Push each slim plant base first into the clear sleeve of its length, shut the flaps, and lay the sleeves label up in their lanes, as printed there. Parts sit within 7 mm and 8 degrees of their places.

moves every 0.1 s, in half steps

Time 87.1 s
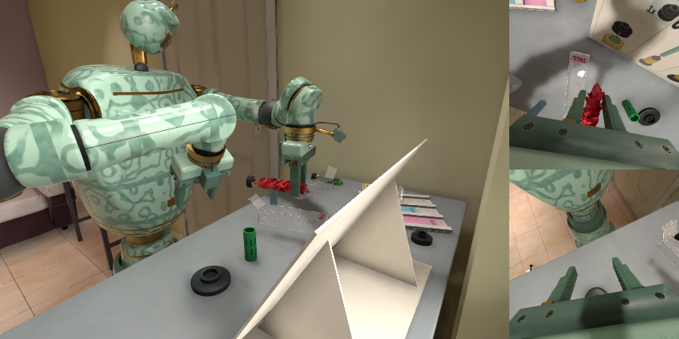C518 R465560388469585542580500560065e421518327 L523563403497600501454500411030e515524473

hold
hold
hold
B501500502
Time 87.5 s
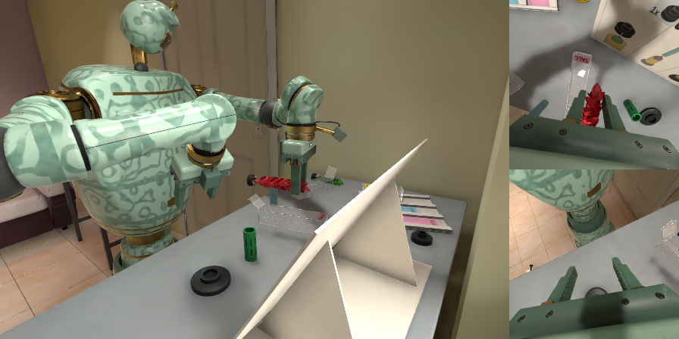C518 R465560388469585542580500560065e421518327 L523563404497600502454500411030e515524474

B503500510
B507501523
B511502536
L503500502 B514502547
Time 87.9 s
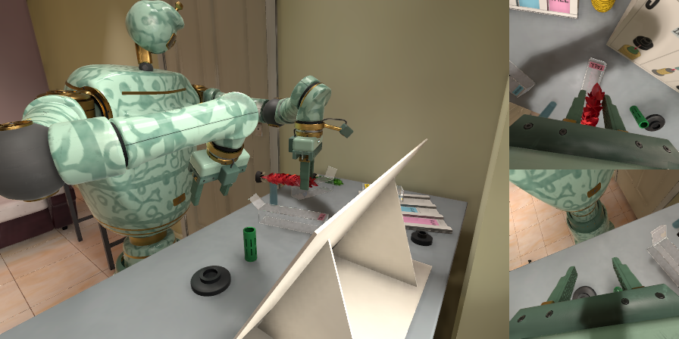C518 R475560393465585539574500567065e432518328 L531563414497600502461500408030e517524480

B517502556
B519503561
B520504565
B520504566
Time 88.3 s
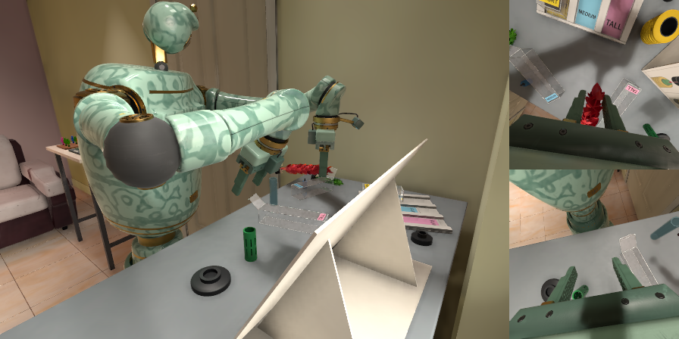C518 R495560407458585532560500580065e464518334 L547563437497600501479500402030e520524500

B519503563
B517502557
B514502548
B511502537
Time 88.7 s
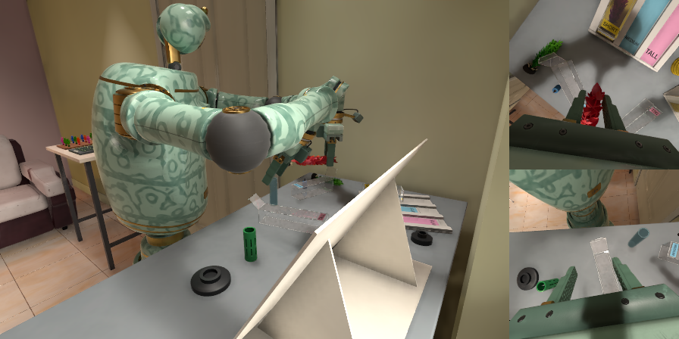C518 R510560421454585524547500589065e493518345 L556563460497600500496500400030e519524518

B508501525
B504501511
hold
hold
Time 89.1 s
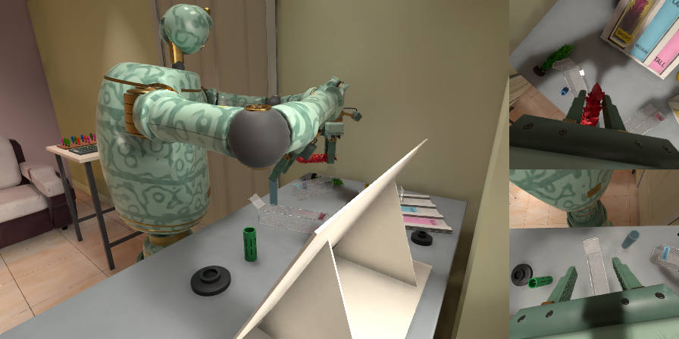C518 R513560424453585523544500590065e501518350 L557563465497600500499500400030e519524523

hold
hold
R499504494
R499512489500502500500
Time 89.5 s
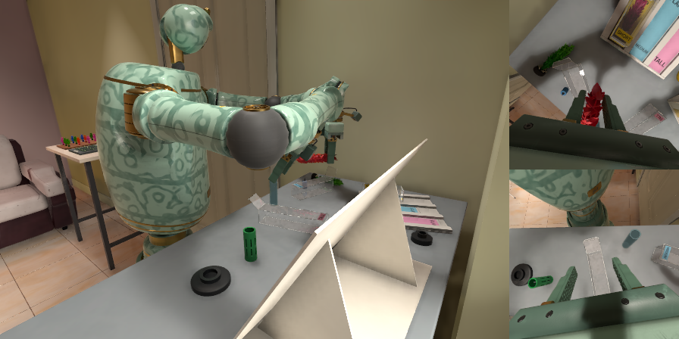C518 R513560423453585523544500590065e500518349 L557563465497600500499500400030e519524523

R498532486
R498552486
R497562490
R499562494
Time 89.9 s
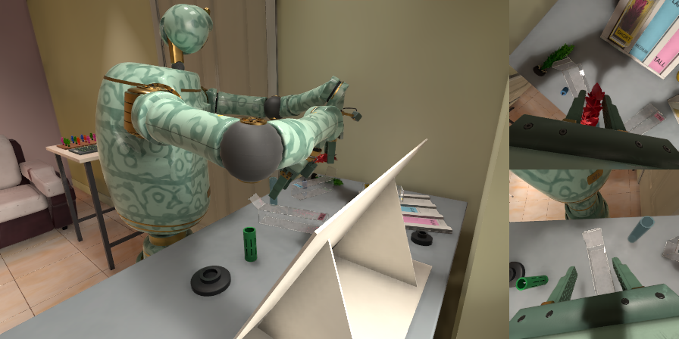C518 R512572421453585523545500590065e498523347 L557563465497600500499500400030e519524523

R500546497
R498526499
R500512500
hold
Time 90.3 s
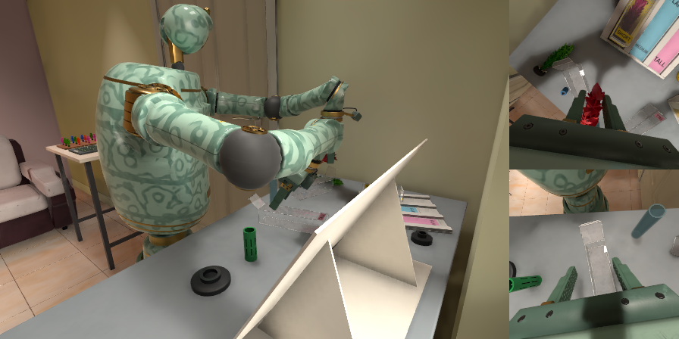C518 R513577421453585523545500590065e497526347 L557563465497600500499500400030e519524523

hold
R497498500
hold
hold
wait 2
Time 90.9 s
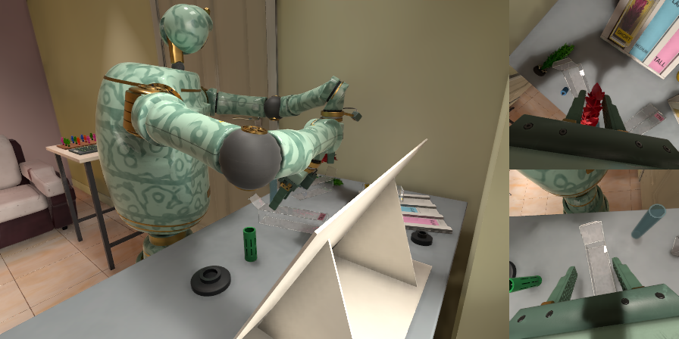C518 R512577421453585523545500590065e497526347 L557563465497600500499500400030e519524523

R504512505500500500497
R508526509
R508538509500498500497
R505544506
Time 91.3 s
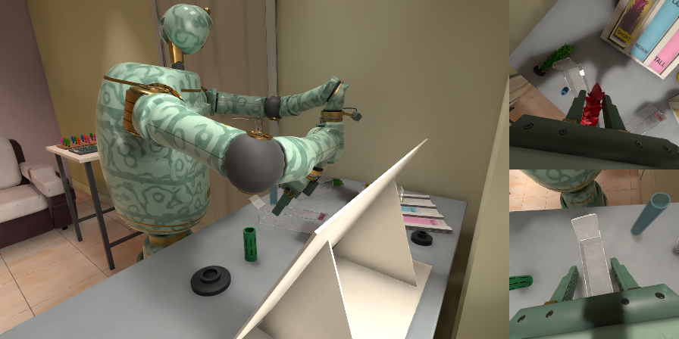C518 R514584422453585523544500590059e499528349 L557563465497600500499500400030e519524523

R500542503500500500497
R500534500
R500518500500500497497
hold
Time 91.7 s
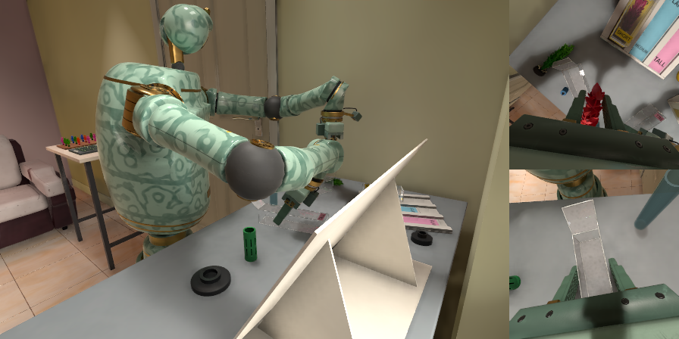C518 R514590422453585523544500590053e499531351 L557563465497600500499500400030e519524523

R500498500500500500497
hold
R497498500500500500497
hold
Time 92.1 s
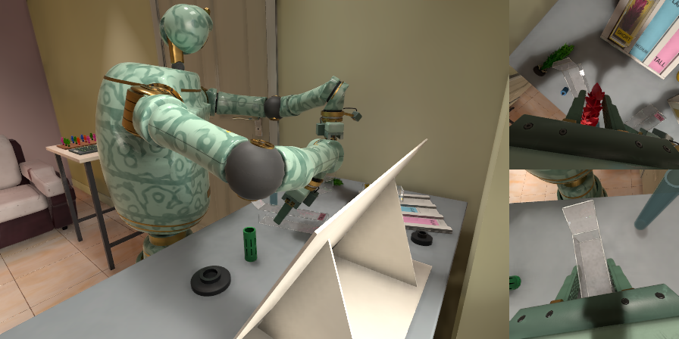C518 R514590422453585523544500590047e499531351 L557563465497600500499500400030e519524523

R500498500500500500497
hold
R499500502500500500497
hold
R498498499
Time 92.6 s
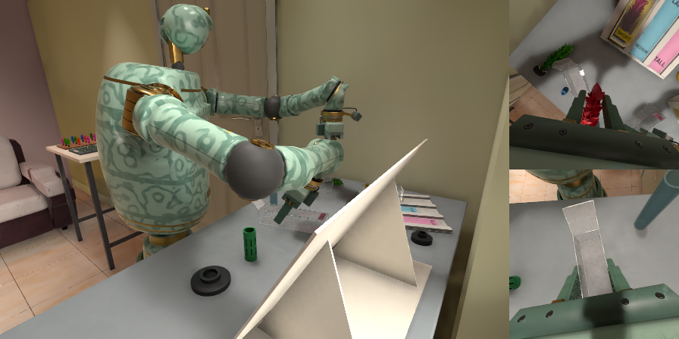C518 R514590423453585523544500590044e499531351 L557563465497600500499500400030e519524523

R500486500 L499498502500496500500
R500466500 L499498502500492500500
R499440502502504501500 L498500503499486502500
R499418502504510505500 L498500506500482503500
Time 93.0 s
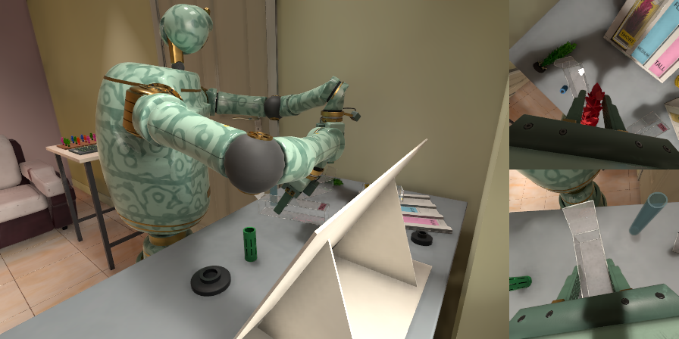C518 R514580423453585525546500589044e499528350 L557563465496600500507500400030e519523524

R499408502507520508500 L497498508500476503500
R498410503508530509500 L497498508500472503500
R499416504509534512500 L497498510499470502500
R502424504510534513500 L497498513499470502500
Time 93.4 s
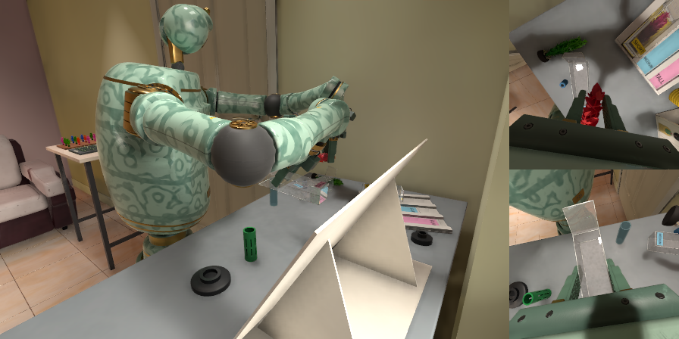C518 R515561423454580540564499577044e495523345 L557563467495600499528500404030e519522526

R505432504510534510500 L496500512498472503500
R506440502511534509500 L496500512499472502500
R509448502511534506500 L497498513499470502500
R512456501509536505500 L497498513499472502500
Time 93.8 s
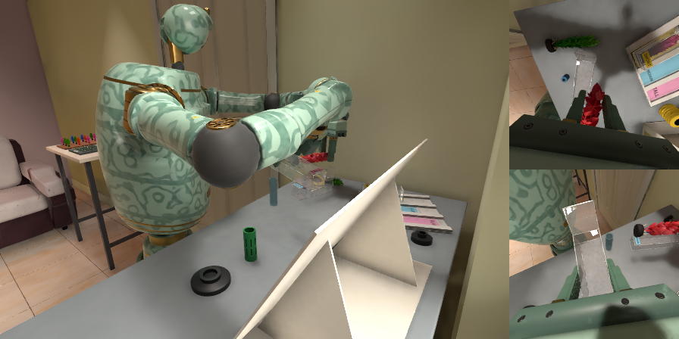C518 R517549424463574557582497557044e490522340 L556563470494600496548500413030e519521531

R513466500506536505500 L498500516500472500500
R514472498503536502500 L498500516500470500500
R514480498502536501500 L497500513500470500500
R514488498502536501500 L497500513503472500500
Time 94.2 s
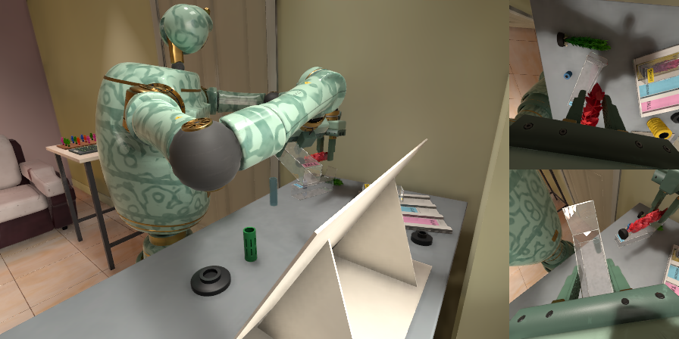C518 R520544423479571567595498532044e484521335 L556564473495600495567500425030e518520535

R518496496498536499500 L497500513503472500500
R518502496496536499500 L497500513501470498500
R518512496494536501500 L497502513501470498500
R516520495492536501500 L499502512501470498500
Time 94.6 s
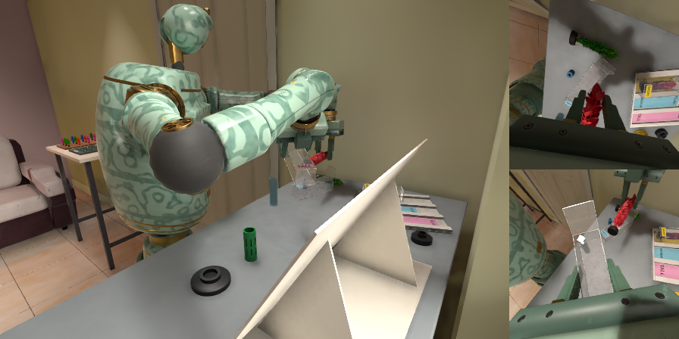C518 R524545423497574568600499505044e479520333 L556564476497600496582500443030e518518539

R516526492490536500500 L498500509503472500500
R516532492489534501500 L496500505503474500500
R516538492486534502500 L493500489501480498500
R515544494485534503500 L486500472500488500500
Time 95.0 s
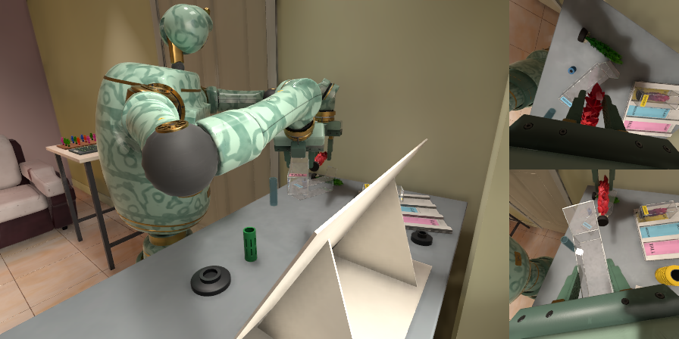C518 R528553421513580559598499479044e476521332 L555564475499600497591500458030e518517539

R512548494486532505500 L482498458500494500500
R509546495489528504500 L481496452
R506536495490522503500 L484496462
R504522498493514502500 L488498476
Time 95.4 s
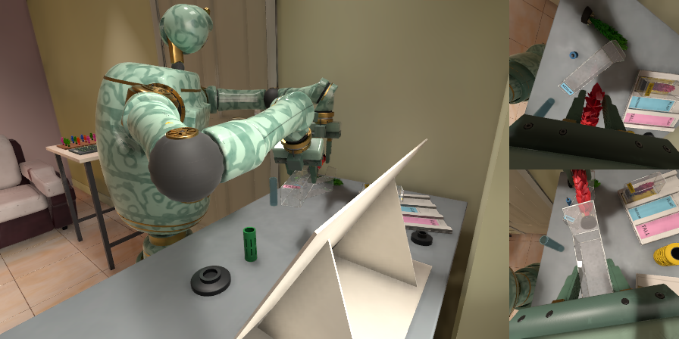C518 R530562420521585549592500461044e478523333 L551564466499600497591500459030e519516533

R501510498496506502500 L494498488
L498498496
hold
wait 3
R499500502500500500495 L496500495
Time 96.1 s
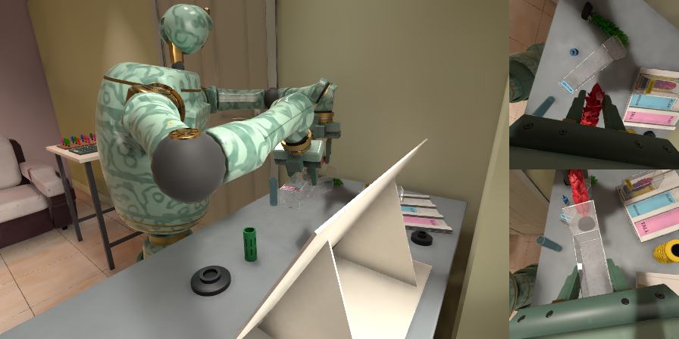C518 R530563420521585548591500459044e478523333 L551564465499600497591500459030e519516532

L493500489
L491500485
R498498499500500500504 L491500483501500498500
L492500484
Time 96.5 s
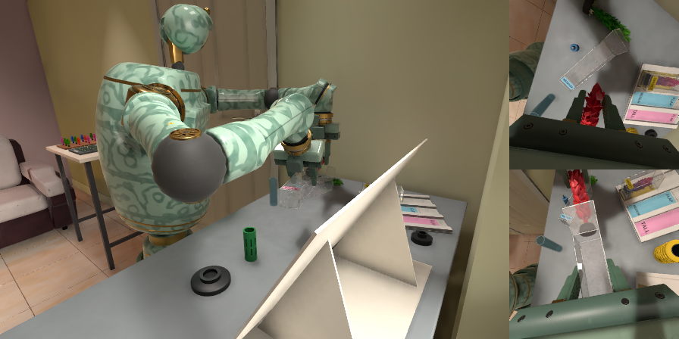C518 R530563420521585548591500459044e479523333 L549564462499600497591500459030e519515530

L493498487
L493498489
L495498491
hold
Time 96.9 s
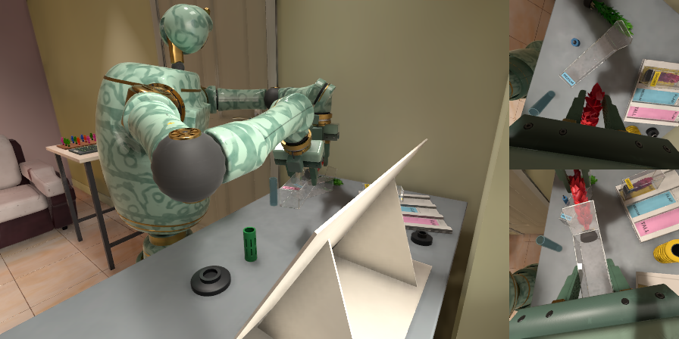C518 R530563420521585548591500459044e478523333 L548564460499600497591500459030e519515528

L497500498
L498500499
hold
L498498499
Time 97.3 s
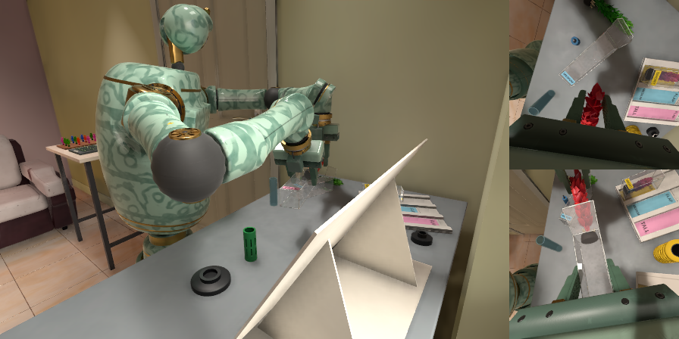C518 R530563420521585548591500459044e478523333 L548564459499600497591500459030e519515528

L493498487
L486498472
L478500453
L471500437
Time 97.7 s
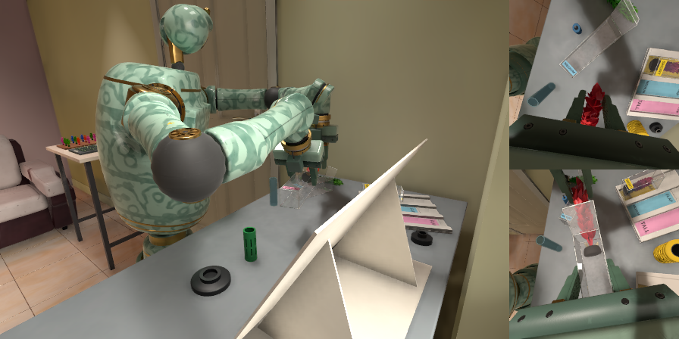C518 R530563420521585548591500459044e478523333 L545565452499600497591500459030e520515523

L468500430
L470500431
L475500445
L481500462
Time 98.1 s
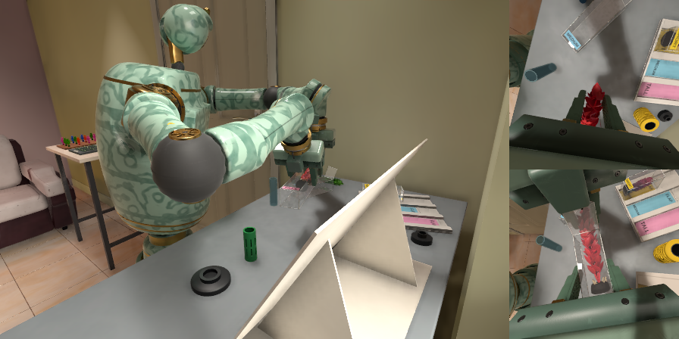C518 R530563420521585548591500459044e478523333 L539565438499600498591500459030e519514511

L491500483
L496500495500500500511
hold
hold
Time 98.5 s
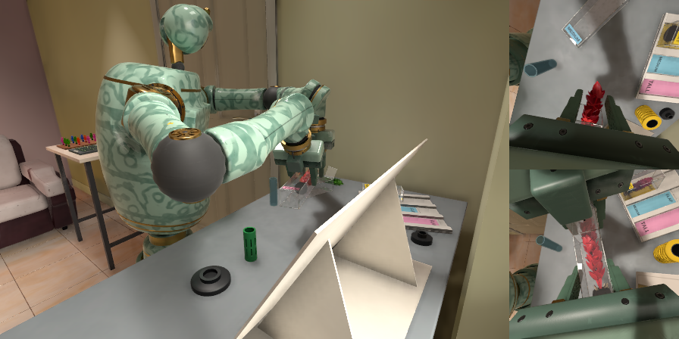C518 R530563420521585548591500459044e478523333 L538565437499600498591500459041e518514508

hold
L499498502499500502500
L500498503495500504500
L501500506489500504500
L503502510479500507500
